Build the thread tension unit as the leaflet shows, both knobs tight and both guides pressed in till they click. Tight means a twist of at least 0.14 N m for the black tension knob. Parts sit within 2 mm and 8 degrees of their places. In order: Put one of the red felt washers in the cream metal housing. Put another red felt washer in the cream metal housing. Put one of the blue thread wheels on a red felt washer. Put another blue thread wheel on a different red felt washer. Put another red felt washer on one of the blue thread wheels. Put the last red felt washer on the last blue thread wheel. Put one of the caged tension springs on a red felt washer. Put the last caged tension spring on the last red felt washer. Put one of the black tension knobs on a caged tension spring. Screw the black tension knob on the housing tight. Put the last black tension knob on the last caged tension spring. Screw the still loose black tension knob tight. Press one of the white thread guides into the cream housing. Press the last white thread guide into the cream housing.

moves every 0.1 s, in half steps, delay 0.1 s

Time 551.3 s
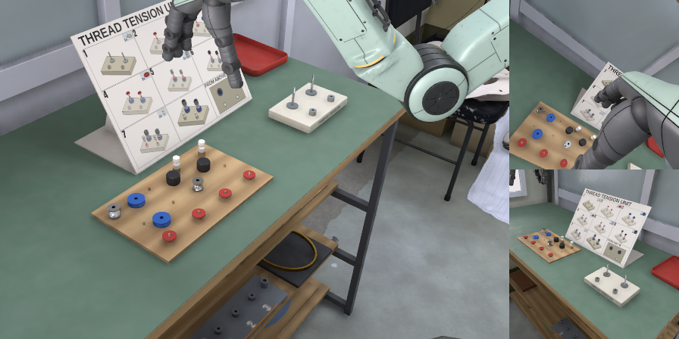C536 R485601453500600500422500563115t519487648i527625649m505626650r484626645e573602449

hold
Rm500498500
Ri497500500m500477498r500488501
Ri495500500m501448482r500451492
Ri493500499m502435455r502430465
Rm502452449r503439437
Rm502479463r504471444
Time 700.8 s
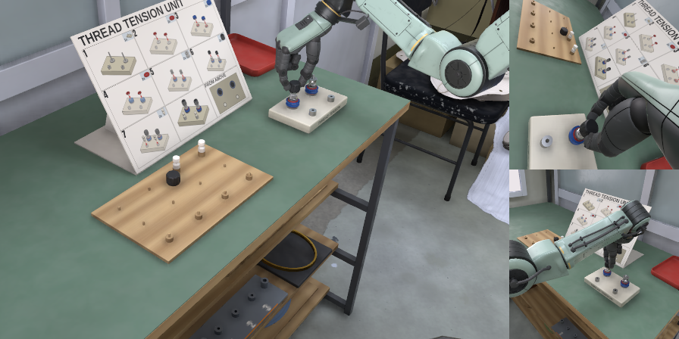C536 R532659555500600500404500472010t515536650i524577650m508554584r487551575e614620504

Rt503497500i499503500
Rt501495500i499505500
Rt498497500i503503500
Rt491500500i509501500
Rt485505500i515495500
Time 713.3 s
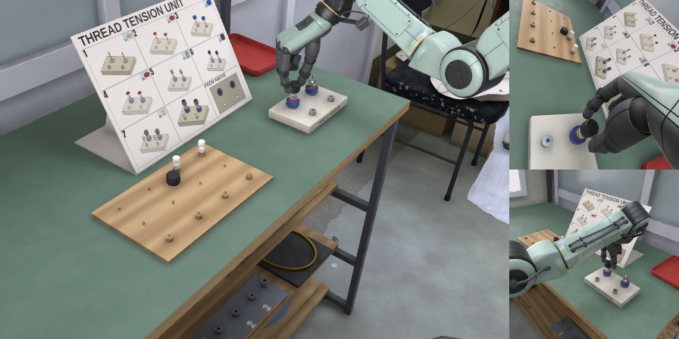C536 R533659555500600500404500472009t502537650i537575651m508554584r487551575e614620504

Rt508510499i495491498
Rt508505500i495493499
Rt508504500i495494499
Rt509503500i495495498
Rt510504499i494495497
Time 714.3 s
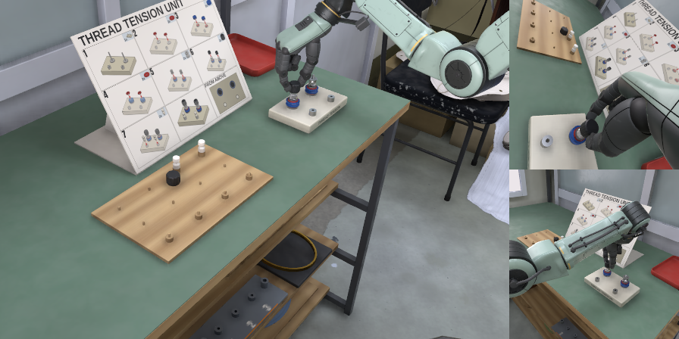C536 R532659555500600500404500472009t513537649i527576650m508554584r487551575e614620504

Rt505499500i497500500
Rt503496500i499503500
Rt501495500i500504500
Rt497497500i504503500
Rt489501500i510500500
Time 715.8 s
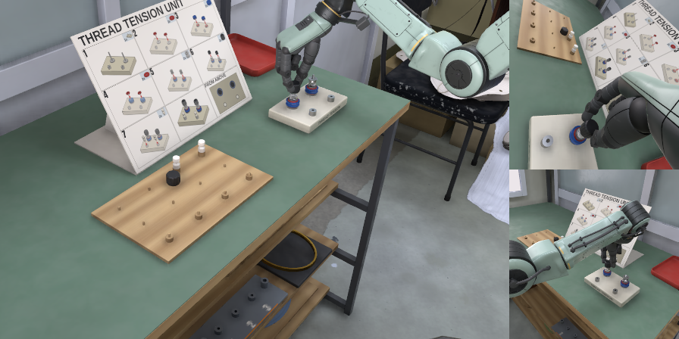C536 R533659555500600500404500472001t505542649i535571650m508554584r487551575e614620504

Rt512504499i493495498
Rt512505498i492494497
Rt512507498i493493497
Rt511508498i494492498
hold
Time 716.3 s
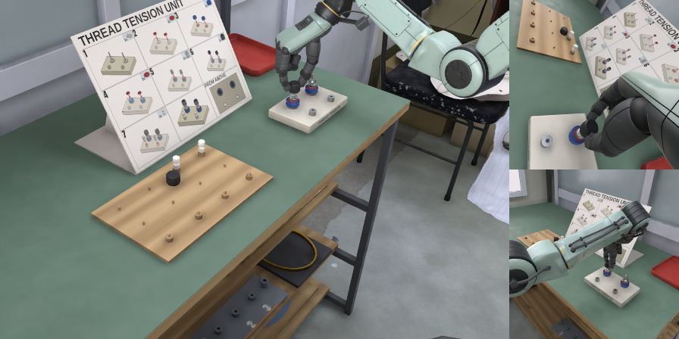C536 R532659555500600500404500472010t514536649i525577651m508554584r487551575e614620504

Rt504498500i498502500
Rt501495499i499504499
Rt499495499i502504499
Rt493498500i508502500
R500500500t486503500i514497500
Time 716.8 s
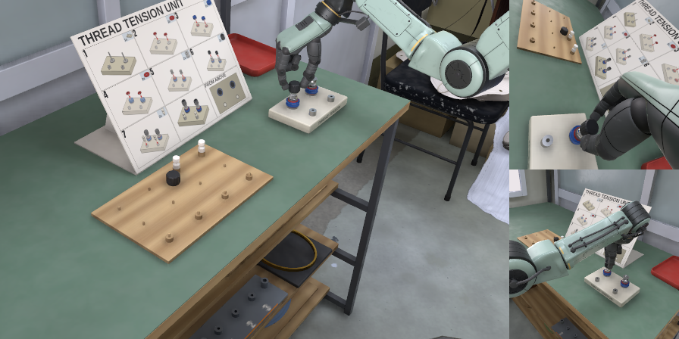C536 R533659555500600500404500472016t520532649i521580650m508554584r487551575e614620504

Rt483508500i516492500
Rt488510500i511491500
Rt497510500i503491499
Rt505510500i497491499
Rt508510499i494490498
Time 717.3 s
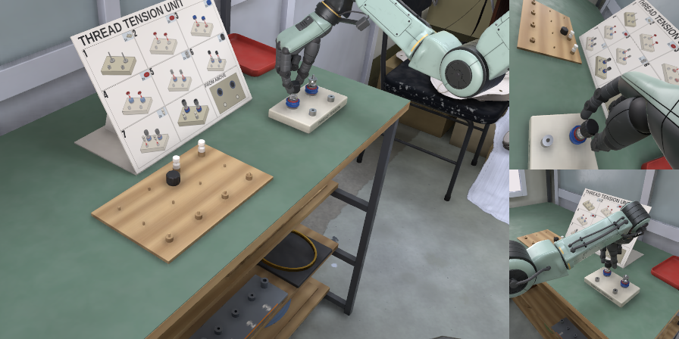C536 R533659555500600500404500472004t501540649i539572650m508554584r487551575e614620504

Rt508505500i495493499
Ri495494498
Rt509504499i495495497
Rt510504499i494495497
Rt511504498i493495497
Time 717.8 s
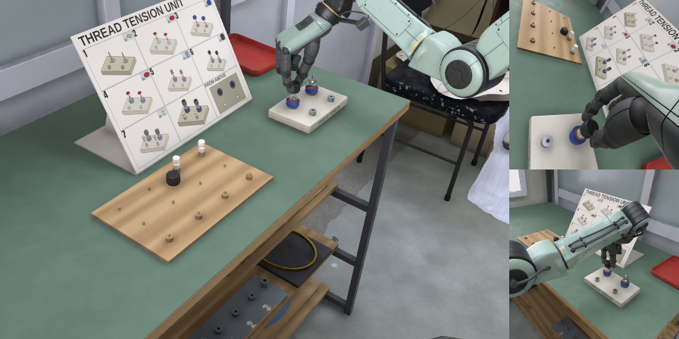C536 R533659555500600500404500472002t505542649i535572651m508554584r487551575e614620504

Rt511504499i492495498
Rt511505498i492494497
Rt511507498i494493498
Ri496492498
Rt505498500i497501500
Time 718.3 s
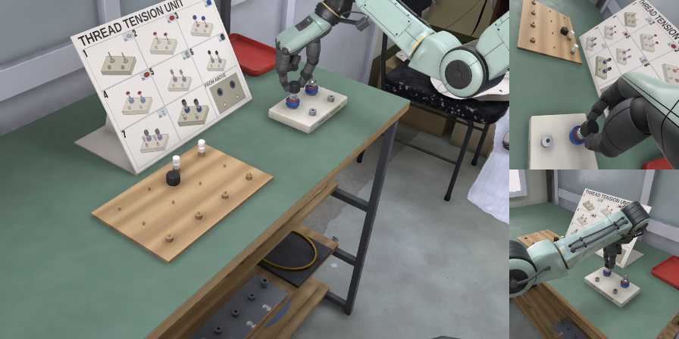C536 R532659555500600500404500472010t513536649i524577650m508554584r487551575e614620504

Rt504495500i499504500
Rt503495500i501505500
Rt497497500i505502500
Rt489502500i511498500
Rt484506500i514494500
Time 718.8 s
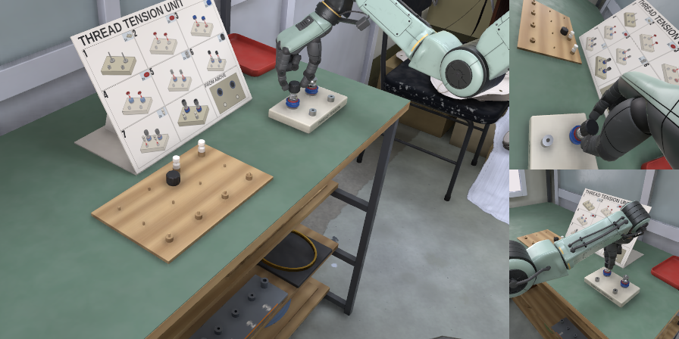C536 R533659555500600500404500472017t518532649i524581651m508554584r487551575e614620504

Rt486509500i512492500
Rt494509500i506492499
Rt503510500i499491499
Rt508511499i495490498
Rt509506500i495493499
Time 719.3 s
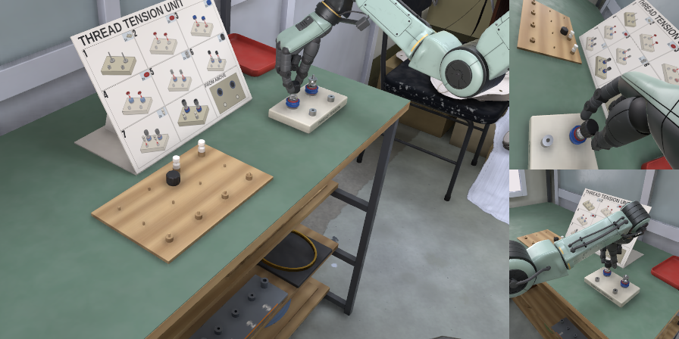C536 R533659555500600500404500472002t502542649i538571650m508554584r487551575e614620504

hold
Ri496494498
Rt507504500i496494498
Rt508504500
Ri496495498
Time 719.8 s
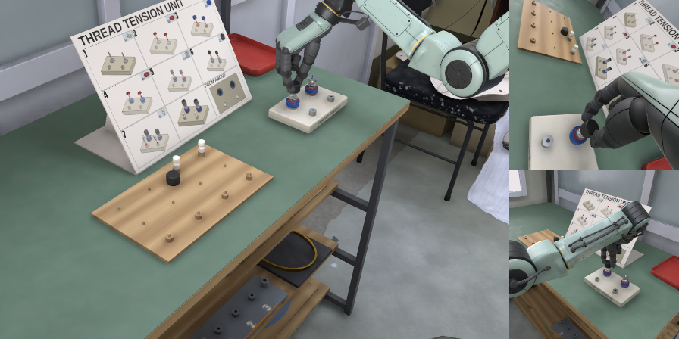C536 R533659555500600500404500472001t504543649i535571651m508554584r487551575e614620504

Rt509504500i496495498
Ri496495498
hold
Rt502498500i499501500
Rt500496500i501503500
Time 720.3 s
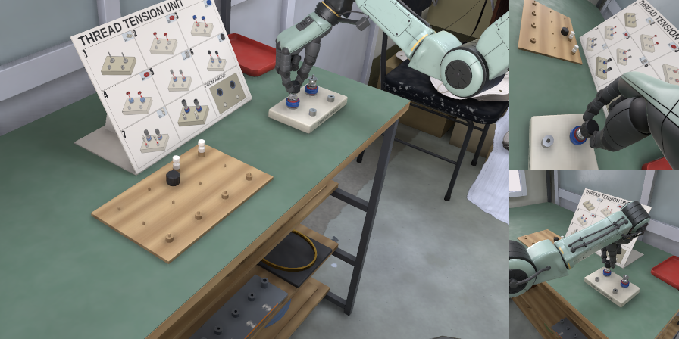C536 R533659555500600500404500472003t505541649i533572651m508554584r487551575e614620504

Rt499495500i502504499
Ri503502499
Rt497500500i503500500
Rt496502500i503498500
Rt496504500i503497500
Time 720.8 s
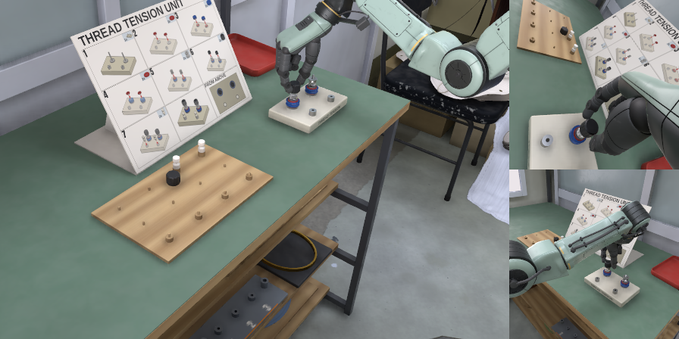C536 R533659555500600500404500472009t503537649i537576650m508554584r487551575e614620504

Rt499504500i502496500
Rt503506500i498494499
Rt507508500i495491499
Rt508509499i494491498
Rt508505500i496493498
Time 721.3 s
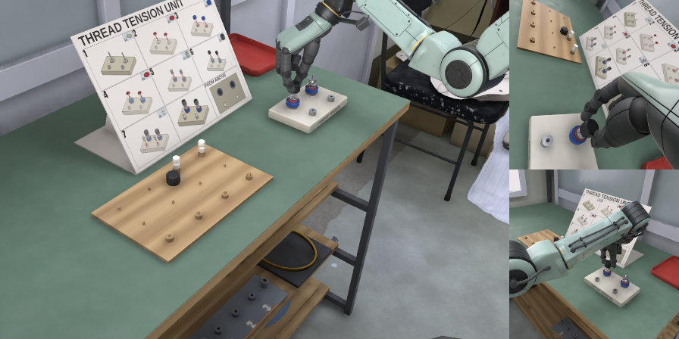C536 R533659555500600500404500472000t504543649i537570650m508554584r487551575e614620504

Ri496494498
Rt507504500
hold
Rt507504500i497494498
hold
Ri497494498
Rt508504500
hold
Rt505504500i498495498
Rt501500500i501500499
Rt498496501i503503500
Rt499494500i502504500
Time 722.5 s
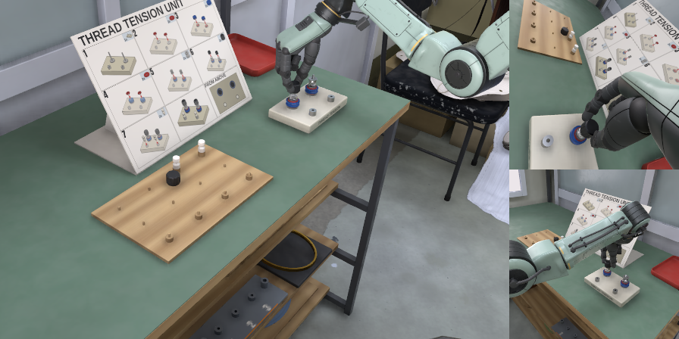C536 R533659555500600500404500472001t504542649i536572650m508554584r487551575e614620504

Rt504492500i496507500
Rt510492500i489508500
Rt515493500i485507500
Rt499501500i501499500
Rt501500500i499500500m500499502r500499501
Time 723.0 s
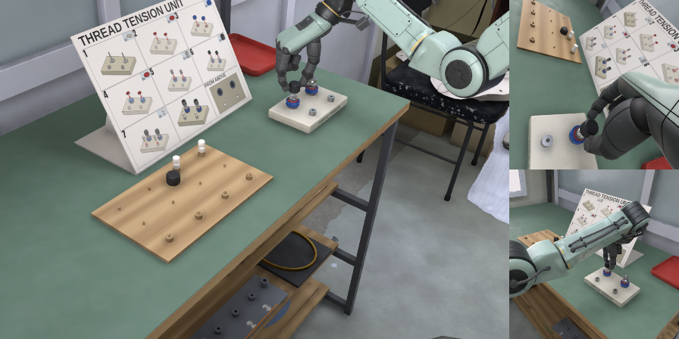C536 R533659555500600500404500472017t515532649i525582650m508554584r487551575e614620504

Rt505498500i495500500m500499505r500498505
Rt509497499
Rt506504499i494500499m500499504
Rt502507500i499496500
Rt500505500i500494500
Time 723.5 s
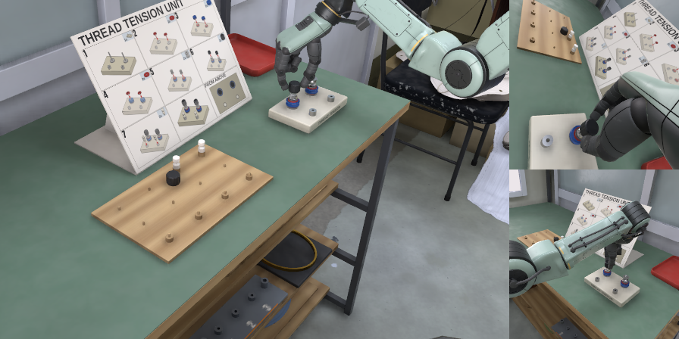C536 R533659555500600500404500472014t519533649i521581650m508552589r487549580e614620504

Rt500499500i500496500
Rt500504499
Rt501512497i501490497m500500497r500500498
Rt502520495i502484495m500499496r500500496
Rt502523493i503481494
Rm500500496r500500496
R500500498500514500500i503480494m500500496r500500497
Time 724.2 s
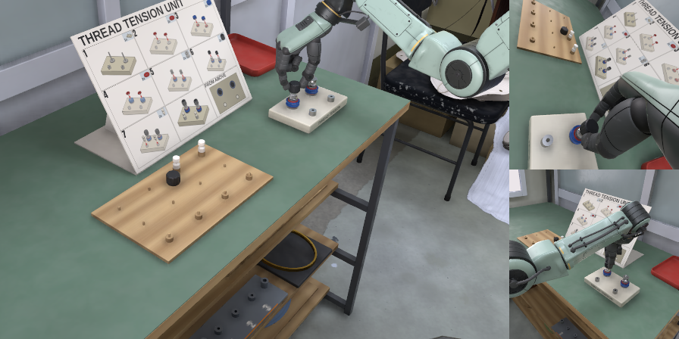C536 R533659555500600500404500472009t519536649i521577650m508551587r487549576e614620504

R500500498500534500500m500500496r500500497
R500500498500546500500m500500496r500501497
R500500500500550500500
R500500500500548500500t507521494i503481494m500500496r500501497
R500500500502548500500
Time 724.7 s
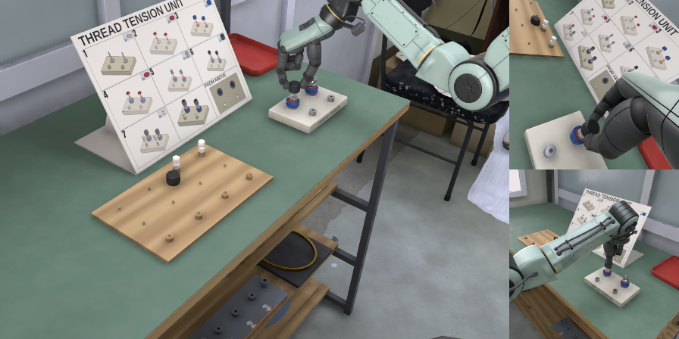C536 R533659555500600499400500503008t514537648i521577650m509552581r487549572e618624497

R500500500502548498500t511521494m500501497r500501497
R500500500500548500500
R500500500500550500500
R500500500502550500500t513521494m500501499r500501499
R500500498502550498500
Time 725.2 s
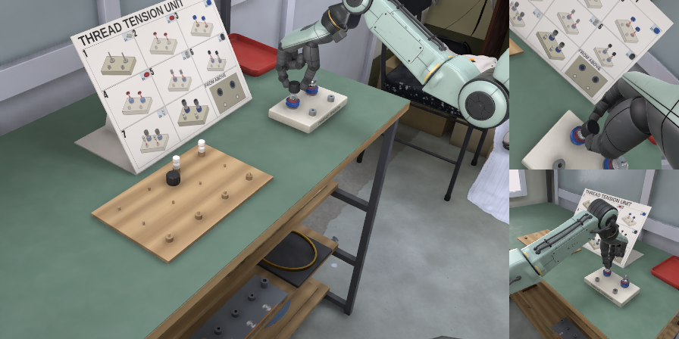C536 R533659555500600499412500547008t512537648i522576650m509553577r487551568e621628488

R497500493500548498500
R497498493500534500500
R497498493t515521494i502483494
hold
Rt517520494
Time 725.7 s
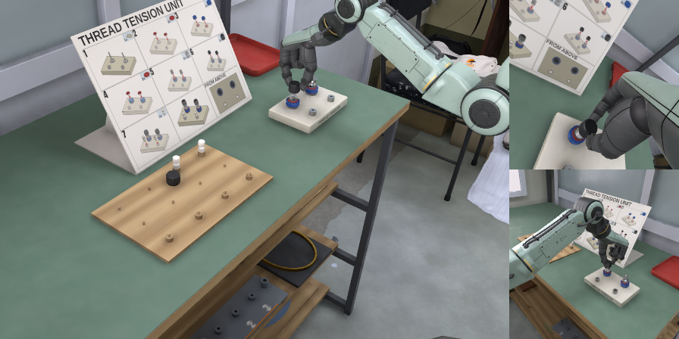C536 R533659556500600500433499574007t512539648i521576650m509554576r487551568e621629484

R498500498500500500500
hold
hold
hold
Ri502485496
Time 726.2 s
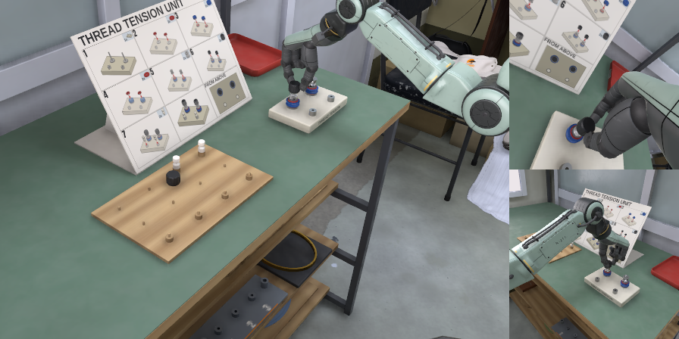C536 R534659556500600501433499574006t517539648i521574649m509554576r487551568e621629484

R492498490t507510497i501493498
R488498488t499500500i500499500
R486500485498498500500t500499500i500500499
Rt502499500i500500499
Rt504500500i500499499
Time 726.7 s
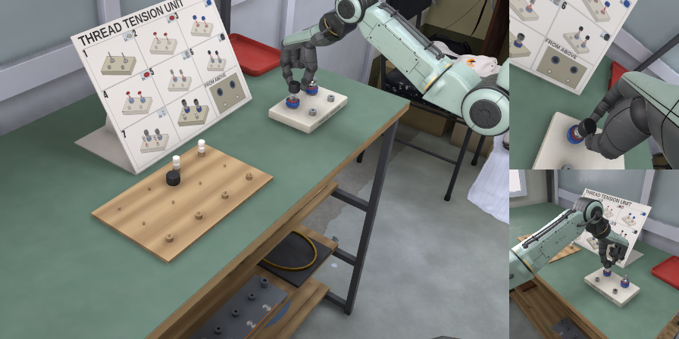C536 R533659556500600501433499574009t513537648i521577650m509554576r487551568e621629484

R497500495t504501500i500499500
Rt503497500i500503500m500500501r500500501
Rt504492500i499507500m500499506r500498505
R500500500t505491500i499509500m500500507r500499506
Rt503495500i499505500m499500507r500499506
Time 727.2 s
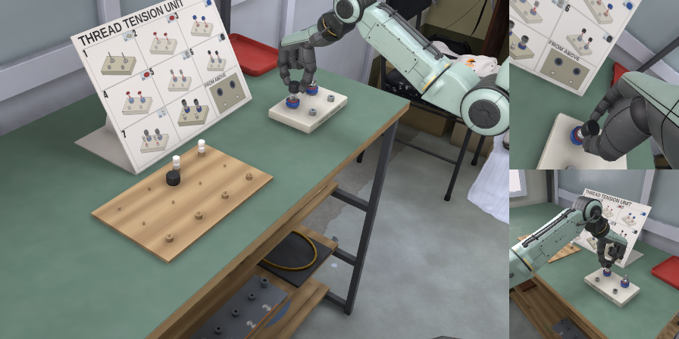C536 R533659554500600500433500574016t517532648i520581649m509553578r487551569e620629484

Rt501499500i500500501m499500507r500499506
Rm499499506r500499506
Rm500499504r500499504
Rm500500502r500499502
hold
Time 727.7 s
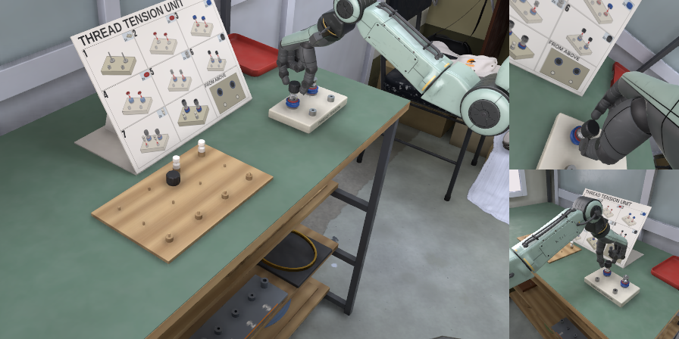C536 R533659555500600500433500574022t520528648i520585650m508552588r487549579e620629484

Rm500501501r500500501
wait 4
R498488498
R496470497
R485460483500496500500
R463466459500486500500
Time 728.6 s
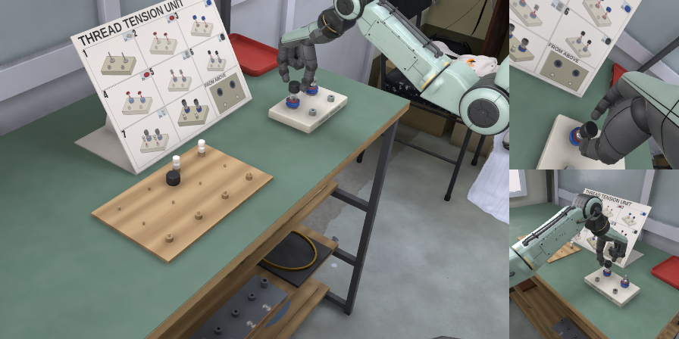C536 R532656554500600500433500574022t520528648i520585650m508553589r487549580e619629485

R444482439500478500500
R434498429500472500500
R430510424500466500500
R432514427498464500500
R437512432498464500500
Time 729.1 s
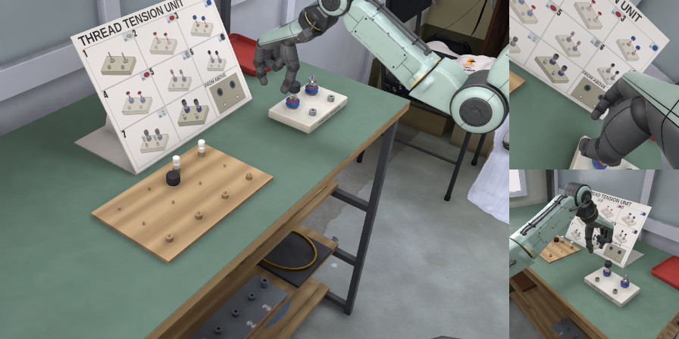C536 R517653538500600501418500557022t520528648i520585650m508553589r487549580e613627483

R441512434500464502500
R441512434500464502500
R442512437498464502500
R442512439498464502500
R442514437500462502500
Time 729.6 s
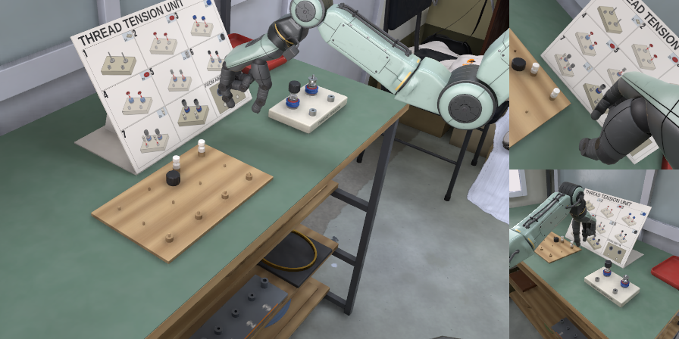C536 R501656519501600500403501526022t520528648i520585650m508553589r487549580e605624482

R442512437500464502500
R441512434498464502500
R437512432498464502500
R432514429500464502500
R430516426500466502500
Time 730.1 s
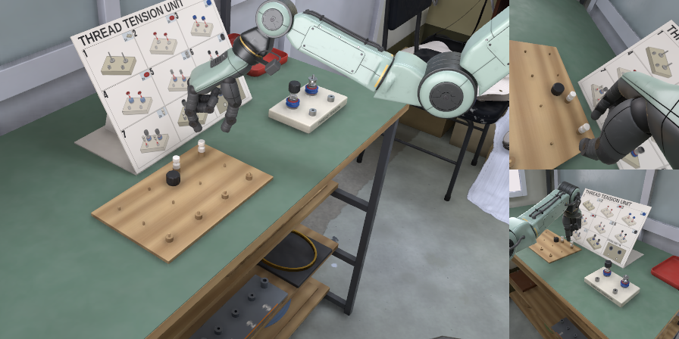C536 R484660501501600500400501491022t520528648i520585650m508553589r487549580e593617481

R434518429500472502500
R446520439500480502500
R461522456500486502500
R476518475498492502500
R491508492
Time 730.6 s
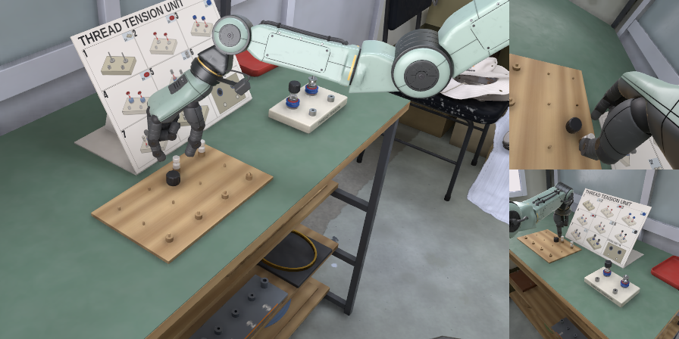C536 R468665483501600501406501467022t520528648i520585650m508553589r487549580e578606478

R500502500500500502500
hold
R500500500
R501510494
R504526487
